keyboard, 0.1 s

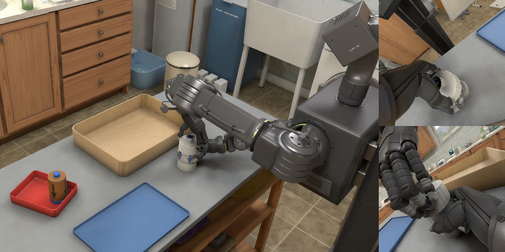R 94 954 1213, -62 28 -73, -76 -1 65, 57, tips 13 6 105, 18 75 105, 3 76 105, -10 77 102, -23 74 92. L 94 900 1217, -11 99 7, -84 -13 52, 66, tips 13 -3 105, 19 -81 106, 4 -81 105, -11 -76 102, -23 -77 91. Base. Camera 1800, 6 56 82, 99 -11 0

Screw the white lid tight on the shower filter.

R> x15 L> x15 thumb 0 16 5 index 0 -11 1 middle 0 -6 0 ring -1 -2 0
